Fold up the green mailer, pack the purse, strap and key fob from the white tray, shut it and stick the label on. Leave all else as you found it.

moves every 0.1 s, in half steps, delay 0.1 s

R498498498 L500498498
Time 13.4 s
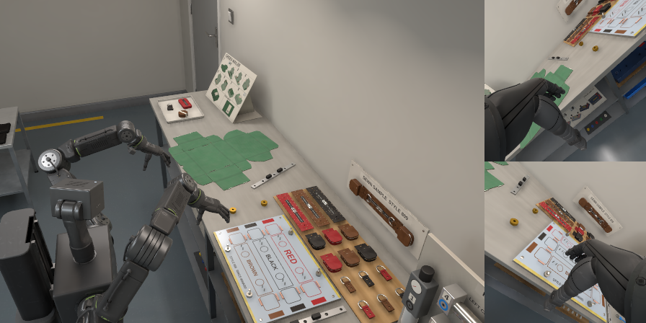C533 R476738526500600500595500530081t513490603i518589604m503590605r489590602l476588586e442689443 L413739610500600500405500469080t513510603i518411604m503410605r489410602l476412586e323717580

R498496498 L498496498
R498490498e500490502 L498488498e500490500
R500478496e500480502 L498478498e500480500
R500466496e500466500 L500464496e500466500
R500454496e500456502 L500454496e500456502
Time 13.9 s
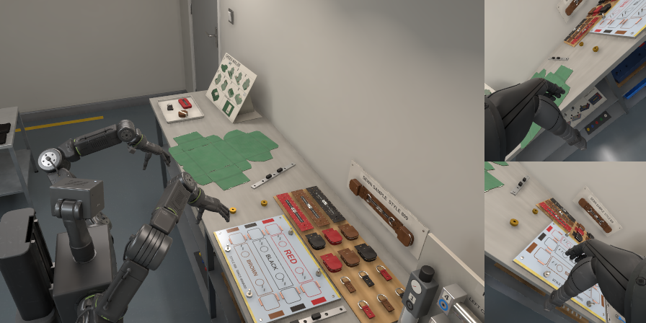C533 R476736526500600500595500531081t513490603i518589604m503590605r489590602l476588586e442687443 L413738610500600500405500469080t513510603i518411604m503410605r489410602l476412586e323715580

R498442498e500448502 L500442496e502448502
R498432498e498444502 L498432498e502442502
R498434498e500444502 L498434498e502442502
R498436498e500444502 L498436498e502442500
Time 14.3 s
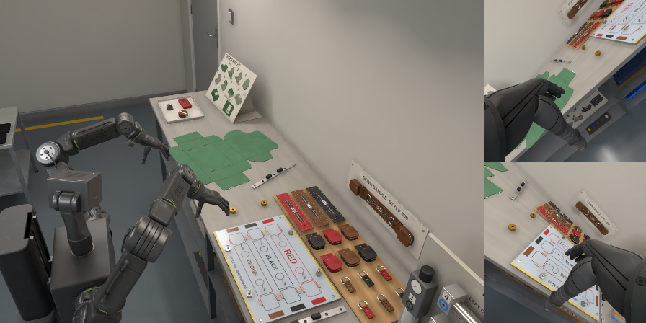C533 R476728526500600500595500531081t513490603i518589604m503590605r489590602l476588586e442680443 L413729610500600500405500469080t513510603i518411604m503410605r489410602l476412586e324708581

R500440496e500444502 L500440496e502444502
R500442496e500444502 L500442496e500444502
R500442496e500444502 L500442496e500444502
R498444498e500444502 L498444498e500444500
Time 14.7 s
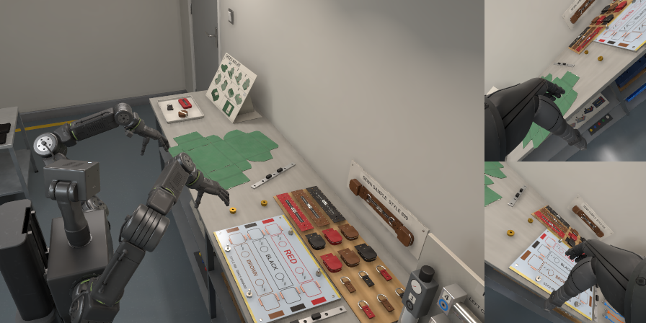C533 R476718526500600500595500531081t513490603i518589604m503590605r489590602l476588586e442670443 L413719610500600500405500469080t513510603i518411604m503410605r489410602l476412586e324698581

R498444498e500444502 L498442498e500444500
R498442498e500444502 L498440498e500444500
R500444496e500444502 L500442498e500444500
R500442496e500444502 L500442496e500444502
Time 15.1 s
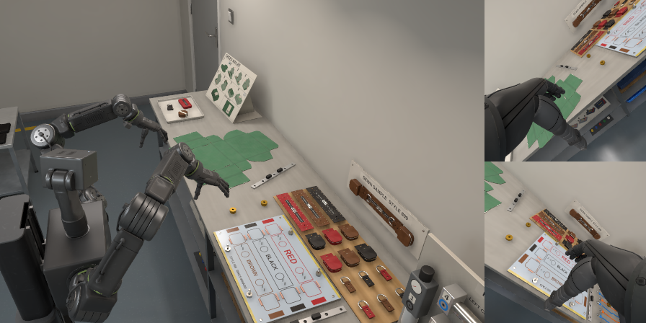C533 R476709526500600500595500531081t513490603i518589604m503590605r489590602l476588586e442661443 L413710610500600500405500469080t513510603i518411604m503410605r489410602l476412586e324689581

R500442496e500444502 L500442496e500444502
R498442498e500444502 L498442496e500444500
R498442498e500444502 L498442498e500444500
R498444498e500444502 L498444498e500444500
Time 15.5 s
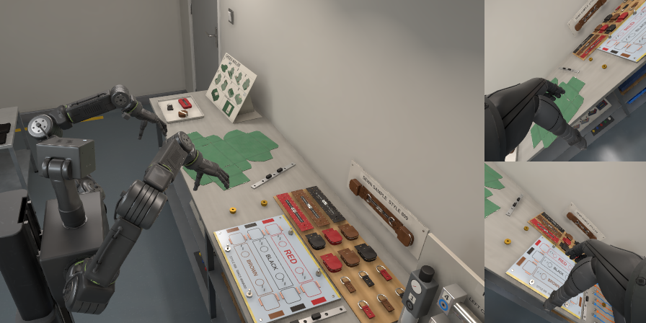C533 R476699526500600500595500531081t513490603i518589604m503590605r489590602l476588586e442652443 L413701610500600500405500469080t513510603i518411604m503410605r489410602l476412586e324680581

R500442496e500444502 L500442498e500444502
R500444496e500444502 L500442496e500444502
R500442496e500444502 L500442496e500444502
R498442496e500444502 L498442496e500444500
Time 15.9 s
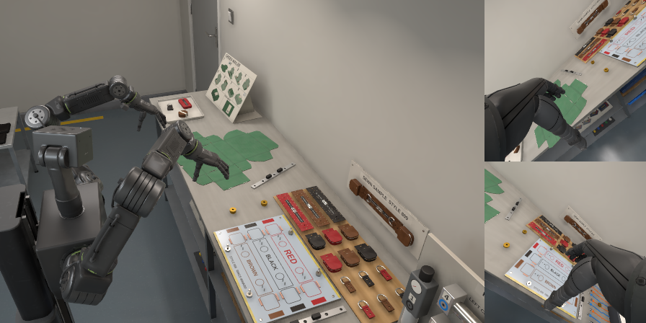C533 R476690526500600500595500531081t513490603i518589604m503590605r489590602l476588586e442643443 L413692610500600500405500469080t513510603i518411604m503410605r489410602l476412586e324670581

R498444498e500444502 L498444496e500446500
R498450498e500444502 L498448498e498446500
R498460498e500448502 L498458498e498450500
R498470496e500462502 L500470498e498464500
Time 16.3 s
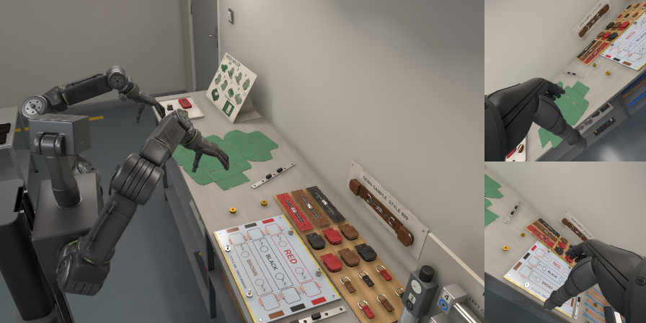C533 R476681526500600500595500531081t513490603i518589604m503590605r489590602l476588586e442634443 L413683610500600500405500469080t513510603i518411604m503410605r489410602l476412586e324661581

Re500478502
hold
hold
L498496496
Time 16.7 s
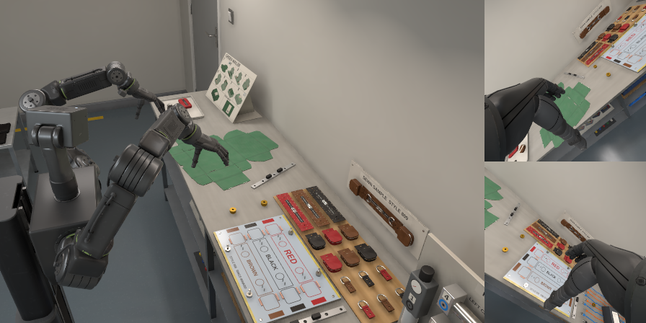C533 R476678526500600500595500531081t513490603i518589604m503590605r489590602l476588586e442629443 L413679610500600500405500469080t513510603i518411604m503410605r489410602l476412586e323657581

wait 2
E493503
E472512
E441524
E407538
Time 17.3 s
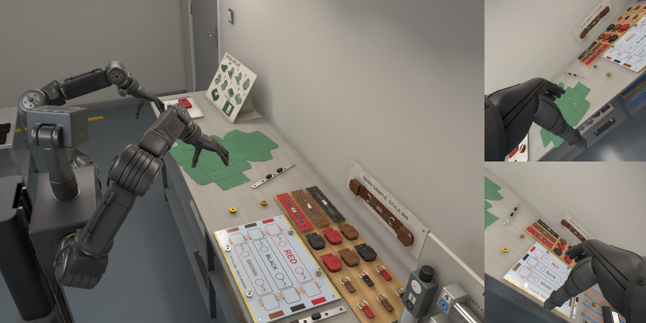C533 R475678526500600500595500531081t513490603i518589604m503590605r489590602l476588586e442629443 L413679610500600500405500469080t513510603i518411604m503410605r489410602l476412586e323657580

E379550
E360558
E353561
E359558
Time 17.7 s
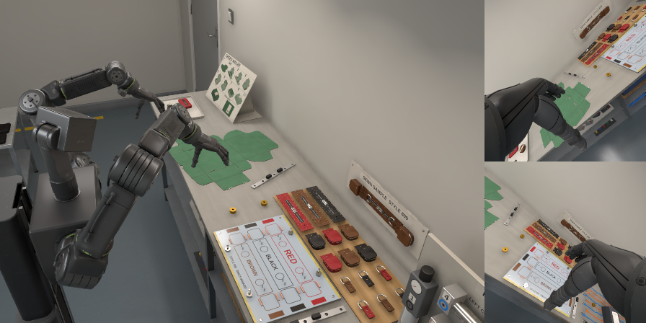C533 R476678526500600500595500531081t513490603i518589604m503590605r489590602l476588586e442629443 L413679610500600500405500469080t513510603i518411604m503410605r489410602l476412586e323657580

E378550
E407539
R499498497 E442524
hold
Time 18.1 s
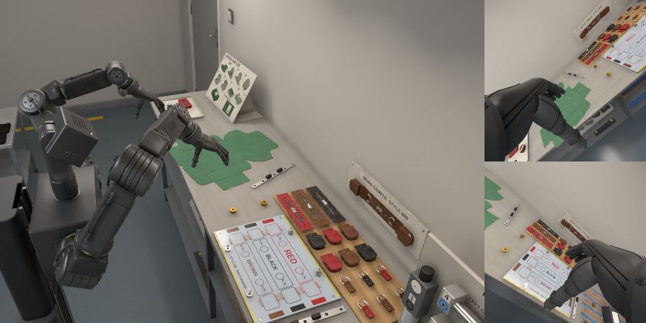C533 R476678526500600500595500531081t513490603i518589604m503590605r489590602l476588586e442628443 L413679610500600500405500469080t513510603i518411604m503410605r489410602l476412586e323657580

hold
hold
hold
hold
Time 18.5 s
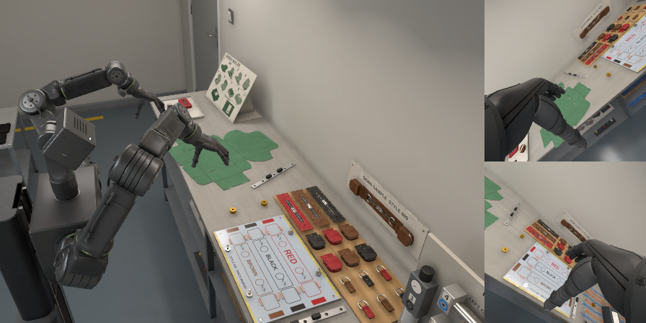C533 R476678526500600500595500531081t513490603i518589604m503590605r489590602l476588586e442629443 L413679610500600500405500469080t513510603i518411604m503410605r489410602l476412586e323657580

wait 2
B500502500
B500507500
B500512500
B501517501
B501522501
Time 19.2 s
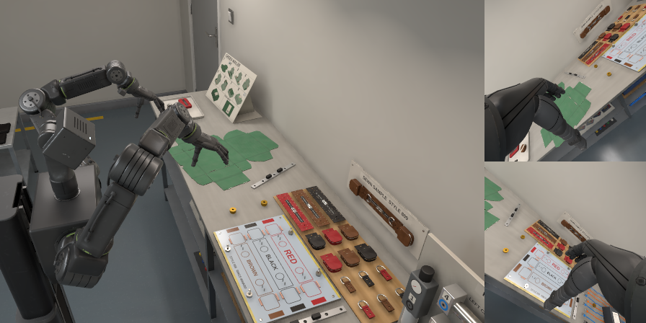C533 R475678528500600500595500531081t513490603i518589604m503590605r489590602l476588586e441629445 L412679612500600500405500469080t513510603i518411604m503410605r489410602l476412586e322657583

B501528501
B501532501
B501536502
B501540502
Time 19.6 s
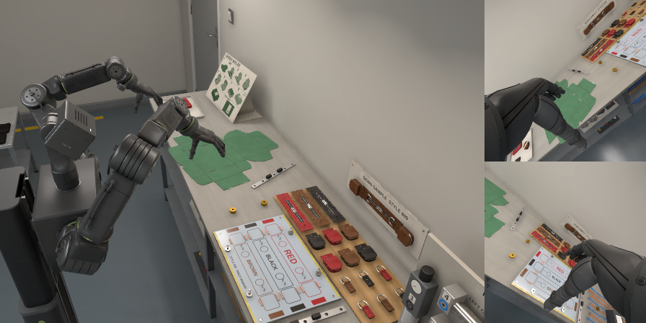C533 R472678539500600500595500531081t513490603i518589604m503590605r489590602l476588586e438629457 L409679623500600500405500469080t513510603i518411604m503410605r489410602l476412586e319657594

B501545502
B501549501
B501552502
B501554502
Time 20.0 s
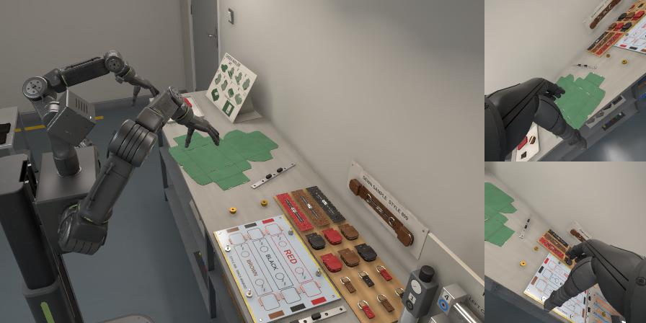C533 R466678558500600500595500531081t513490603i518589604m503590605r489590602l476588586e433629475 L403679641500600500405500469080t513510603i518411604m503410605r489410602l476412586e313657612

B501557502
B501559502
B502561502
B502562503
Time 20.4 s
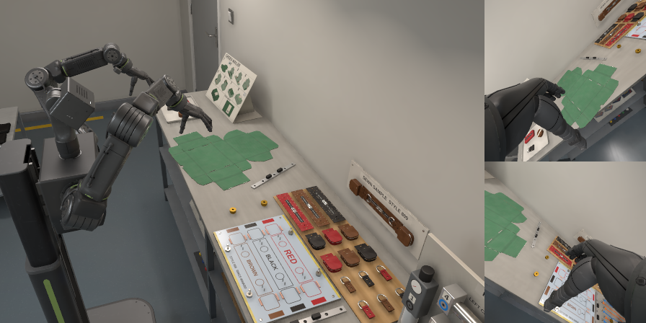C533 R458678582500600500595500532081t513490603i518589604m503590605r489590602l476588586e426629499 L395679665500600500405500468080t513510603i518411604m503410605r489410602l476412586e305657635

B502563503
B501564502
B501564502
B501564502
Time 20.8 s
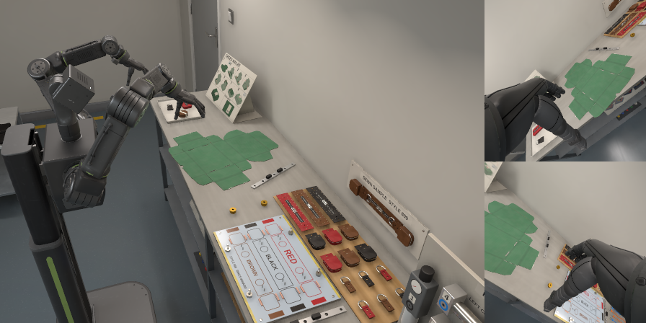C533 R450678609500600500595500533081t513490603i518589604m503590605r489590602l476588586e418629525 L386679692500600499405500467080t513510603i518411604m503410605r489410602l476412586e296657660

B502563503
B502561503
B502559502
B501558502
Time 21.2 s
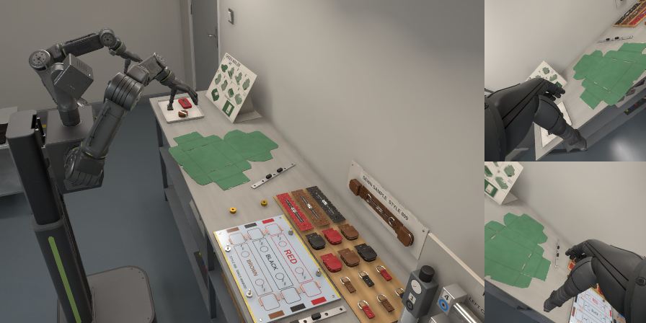C533 R441678636500600500594500533081t513490603i518589604m503590605r489590602l476588586e410629552 L376679718500600499406500467080t513510603i518411604m503410605r489410602l476412586e287657686

B501556502
B501552502
B501549502
B501546502
